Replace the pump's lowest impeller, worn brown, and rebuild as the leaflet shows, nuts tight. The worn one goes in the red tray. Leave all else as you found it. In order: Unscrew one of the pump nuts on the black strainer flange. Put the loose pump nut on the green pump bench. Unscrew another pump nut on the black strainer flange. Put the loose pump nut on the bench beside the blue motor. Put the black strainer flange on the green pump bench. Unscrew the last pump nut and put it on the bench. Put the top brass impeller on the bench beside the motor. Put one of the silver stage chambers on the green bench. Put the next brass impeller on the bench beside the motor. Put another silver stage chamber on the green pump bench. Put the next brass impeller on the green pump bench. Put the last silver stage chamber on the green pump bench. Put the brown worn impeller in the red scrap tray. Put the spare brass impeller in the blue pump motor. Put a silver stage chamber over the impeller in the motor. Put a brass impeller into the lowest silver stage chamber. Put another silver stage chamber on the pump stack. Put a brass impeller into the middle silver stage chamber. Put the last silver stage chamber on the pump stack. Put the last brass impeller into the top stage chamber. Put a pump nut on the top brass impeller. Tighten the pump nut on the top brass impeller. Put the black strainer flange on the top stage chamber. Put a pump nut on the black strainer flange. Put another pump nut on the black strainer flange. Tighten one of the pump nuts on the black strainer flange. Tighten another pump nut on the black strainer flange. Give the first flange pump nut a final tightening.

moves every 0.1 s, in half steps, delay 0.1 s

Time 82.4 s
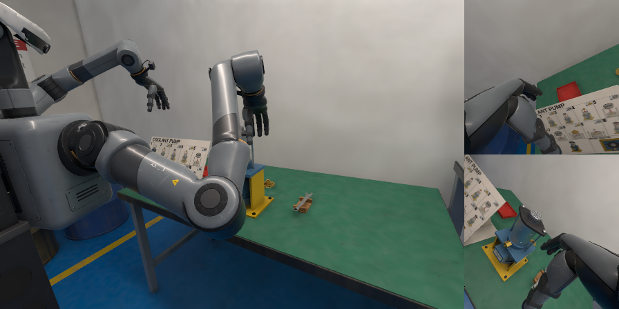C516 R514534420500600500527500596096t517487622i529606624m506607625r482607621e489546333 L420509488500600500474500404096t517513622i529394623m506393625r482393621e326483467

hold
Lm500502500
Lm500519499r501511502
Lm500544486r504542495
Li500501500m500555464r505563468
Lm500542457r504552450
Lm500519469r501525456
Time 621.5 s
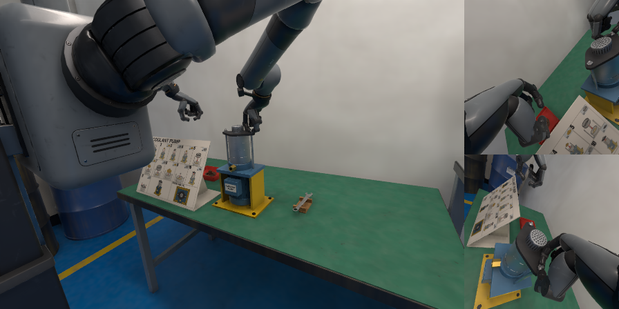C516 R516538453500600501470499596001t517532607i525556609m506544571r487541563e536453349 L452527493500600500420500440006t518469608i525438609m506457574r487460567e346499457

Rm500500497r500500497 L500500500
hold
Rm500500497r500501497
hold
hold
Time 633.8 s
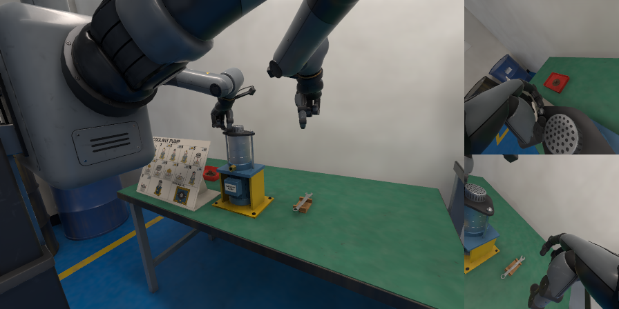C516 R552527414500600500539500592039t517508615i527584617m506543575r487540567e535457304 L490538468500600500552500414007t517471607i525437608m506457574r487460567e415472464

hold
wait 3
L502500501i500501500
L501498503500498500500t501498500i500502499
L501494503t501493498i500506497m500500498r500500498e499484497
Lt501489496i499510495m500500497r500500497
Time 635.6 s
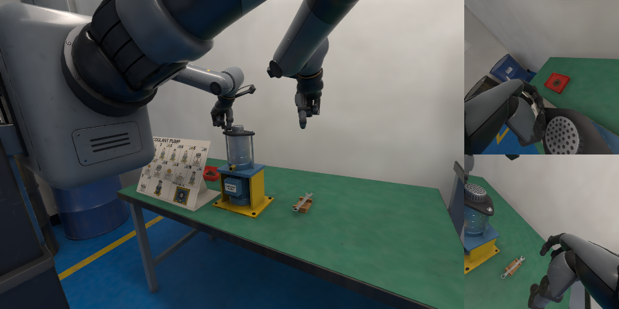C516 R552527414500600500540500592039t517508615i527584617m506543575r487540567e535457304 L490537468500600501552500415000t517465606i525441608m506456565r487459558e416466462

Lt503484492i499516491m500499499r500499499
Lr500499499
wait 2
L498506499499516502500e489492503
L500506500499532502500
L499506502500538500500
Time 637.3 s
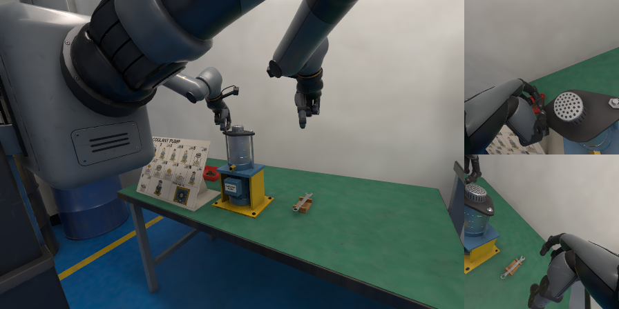C516 R552527414500600500539500592039t517508615i527584617m506543575r487540567e535457304 L490537468501600501485501401001t518465607i525442609m506455564r486458557e400462465

hold
hold
hold
L502502501500504500500
L501504503500512500500i499516489r500499500
L501506503499522502500
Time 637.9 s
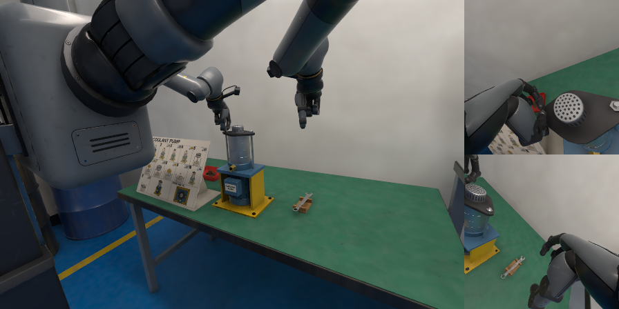C516 R552527414500600500539500592039t517508615i527584617m506543575r487540567e535457304 L490537468500600501487501401000t518465607i525442609m506455564r486458557e401462465

L502506504499528502500
L502506504500528500500
L501506503500518500500
hold
hold
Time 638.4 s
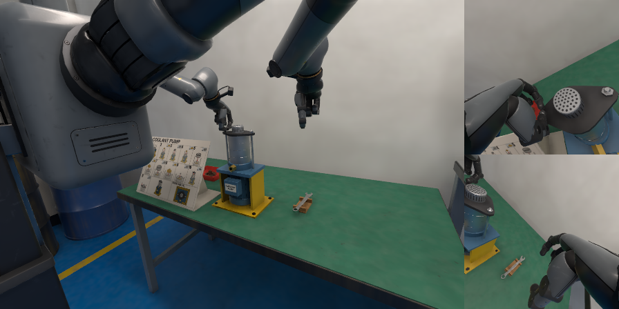C516 R552527414500600500539500592039t517508615i527584617m506543575r487540567e535457304 L490537469500600500469500405001t519466607i525442609m506455564r486457557e396462466

hold
L502502501500500500500
hold
hold
hold
L502500501500500500500
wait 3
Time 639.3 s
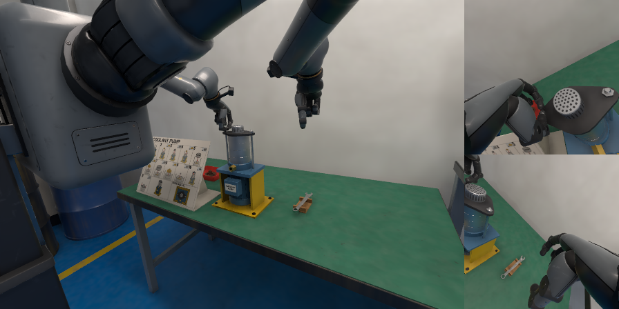C516 R552527414500600500539500592039t517508615i527584617m506543575r487540567e535457304 L490537469500600500470500405001t519466607i525442609m506455564r486457557e396462466

Lt501484492
Lt500492497i499508496
Lt500501500i500500501
Li500499500
Lt500502500i500498500
Lt500503500i500496500
Lt500503500i500496500m500500501
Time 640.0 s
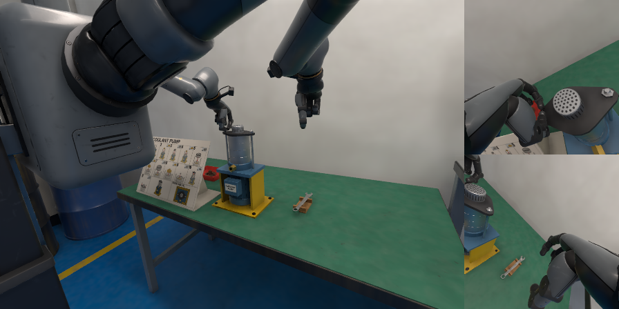C516 R552527415500600500540500592039t517508615i527584617m506543575r487540567e535457304 L490537469500600500469500405003t518467607i525441609m506455564r486457557e396462466

L498500499m500501505r500502504
Lt499501500m500502507r500501505
Lt499501500m500501507r500501505
Lm500500506r500501505
L500502500m500499504r500501505
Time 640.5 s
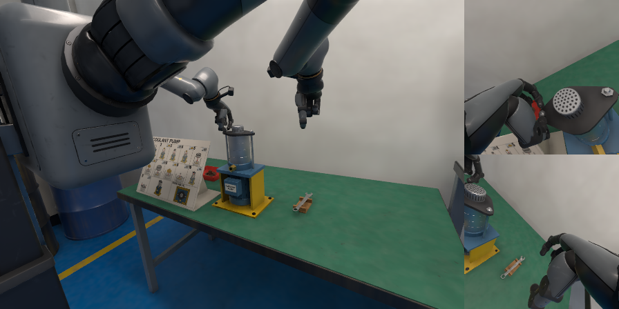C516 R552527414500600500540500592039t517508615i527584617m506543575r487540567e535457304 L490537469500600500469500405007t517470607i525437609m506457571r487458562e396462466

L501504503500502500500r500501504
L501504503500504500500m500500502
L499502502m500500501
L498490499
L498472499i500499500
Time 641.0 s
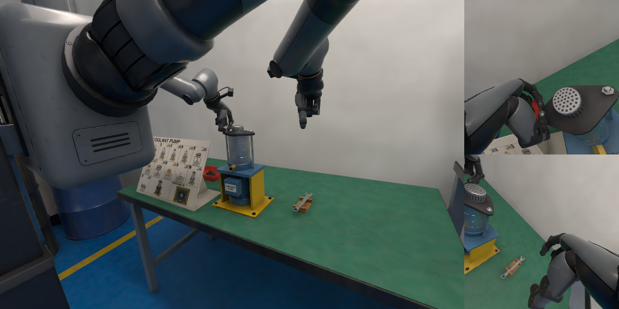C516 R552527415500600500540500592039t517508615i527584617m506543575r487540567e535457304 L490538469500600500468500405007t517471607i525437609m506456575r487460566e396462466

L500460500500502500500t500506500i501494500
L500456500500504500500t500510501i501488500
L484460511500512500500t500514503i501484503
L457472528500524500500t500513507i501485508
L434484542500532500500t500511506i501490507e398494494
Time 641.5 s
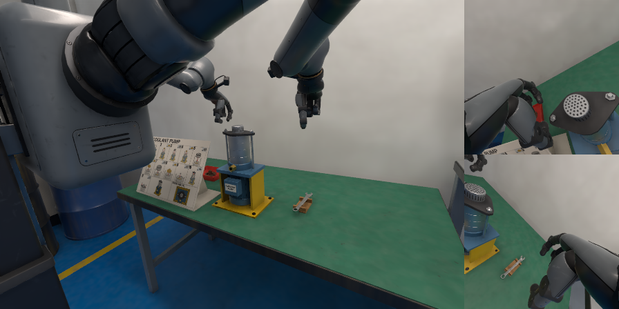C516 R553527414500600500540500592039t517508615i527584617m506543575r487540567e535457304 L488528471500600500461500408026t517482609i527423611m506456575r487460566e391459466

L419494551500534500500e386500487
L413500554500536500500t500504502e383506477
L412504556499536502500
L417502555499534502500
L421502552500532500500
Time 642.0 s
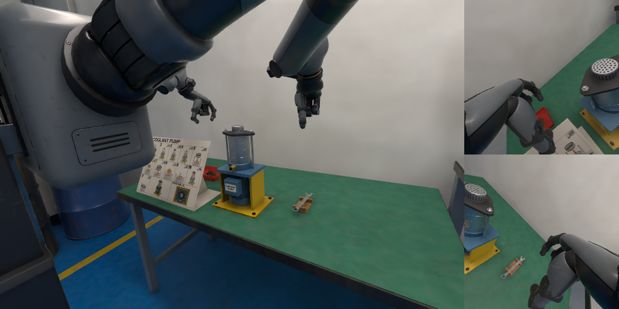C516 R552527415500600500539500592039t517508615i527584617m506543575r487540567e535457304 L465527485500600500433500426039t517491615i527416617m506456575r487460566e361460461

L434502542500528500500
L452502532500520500500
L474500519500512500500
L490500508
hold
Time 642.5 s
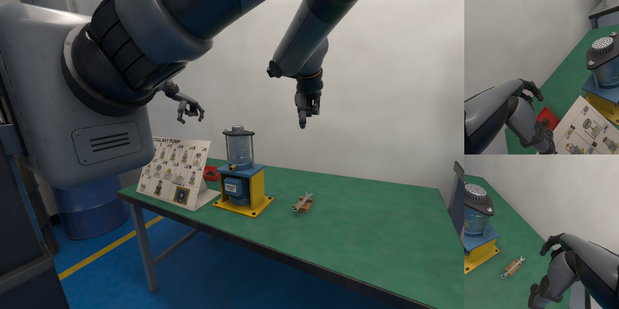C516 R552527415500600500539500592039t517508615i527584617m506543575r487540567e535457304 L452527494501600500420500440039t517491615i527416617m506456575r487460566e346461453

hold
hold
hold
hold
hold
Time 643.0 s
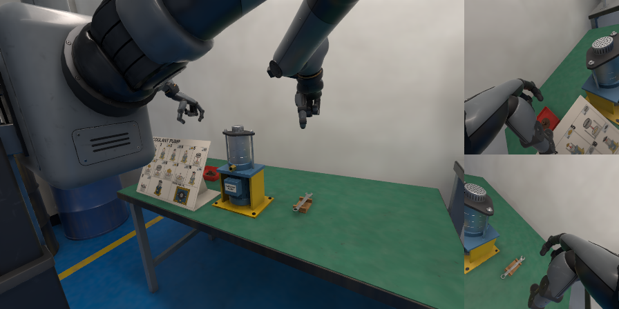C516 R552527415500600500540500592039t517508615i527584617m506543575r487540567e535457304 L452527494500600500420500440039t517491615i527416617m506456575r487460566e346461453

hold
hold
hold
hold
hold
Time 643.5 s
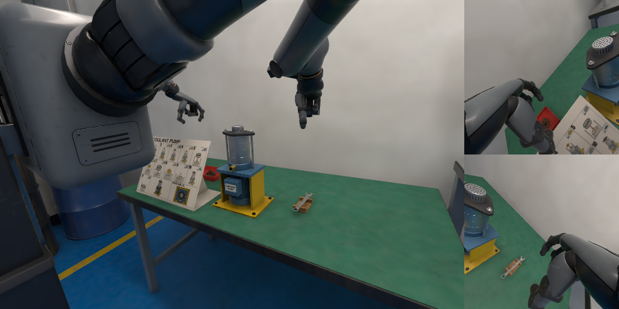C516 R552527414500600500540500592039t517508615i527584617m506543575r487540567e535457304 L452527493500600500420500440039t517491615i527416617m506456575r487460566e346461453

done
